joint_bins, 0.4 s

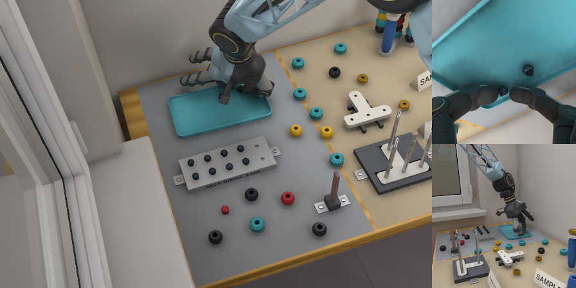R joints -25 50 1 88 -25 27 -11, 831 305 794, 33 -5 -94, 53 84 15, 14, tips 0 -20 158, 30 123 158, 0 18 161, -30 125 157. Torso joints 447. Base. Camera -47 462 1715, 62 -6 -78, -19 -98 -8

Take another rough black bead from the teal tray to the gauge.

128 128 128 128 128 128 128 8 128 132 128 128 127 129 128 123 128 128 128 128 128 128 128 128
